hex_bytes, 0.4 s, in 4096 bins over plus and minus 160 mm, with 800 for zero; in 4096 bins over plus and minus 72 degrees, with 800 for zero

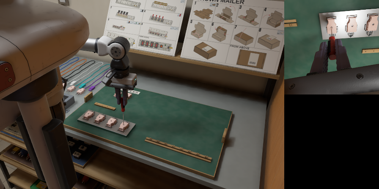R -80 540 801, 0 100 0, -96 0 29, 15. Base. Camera 1505, 0 54 84, 100 0 0

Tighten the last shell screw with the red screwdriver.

7F88098018037FFD3AF45800800800
